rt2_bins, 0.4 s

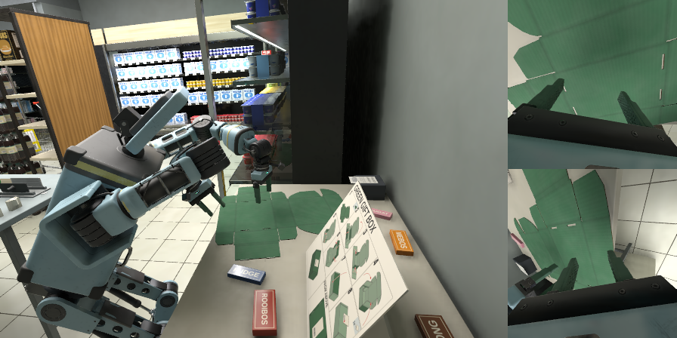R 392 34 79, 55 -8 -83, -82 13 -55, 55. L 602 102 74, 2 3 -100, -62 -79 -3, 100. Base. Camera 386 -962 604, 16 92 -35, 98 -20 -7

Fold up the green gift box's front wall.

0 128 128 128 128 128 128 129 128 128 124 129 128 122 23 128 128 128
